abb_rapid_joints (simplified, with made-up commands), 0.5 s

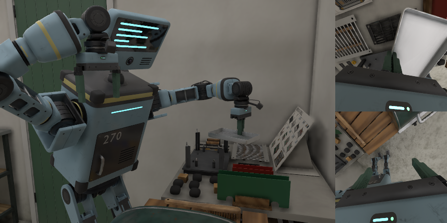R joints 158 54 -88 110 -48 115 -114, 325 -266 442, 0 0 -100, 0 -100 0, 110. L joints 127 74 -98 103 97 -96 23, 447 440 201, 0 -1 -100, -11 -99 1, 2. Torso joints 453. Base. Camera 961 -747 532, -62 77 -18, 78 62 -2
T_ROB_R: MoveAbsJ [157.8,54.3,-88.3,110.3,-47.5,115.1,-113.6], v10, fine, tool0;
T_ROB_R: g_MoveTo 110.0;
T_ROB_L: MoveAbsJ [127.5,73.8,-98.2,102.8,96.5,-96.2,22.6], v10, fine, tool0;
T_ROB_L: g_MoveTo 2.5;
Set_torso [453.0];
Set_base [0.0,0.0,0.0];

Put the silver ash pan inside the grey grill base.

T_ROB_L: MoveAbsJ [127.0,81.0,-95.9,111.0,96.4,-98.1,2.0], v100, fine, tool0;
T_ROB_L: g_MoveTo 0.0;
Set_base [-0.3,0.1,0.0];
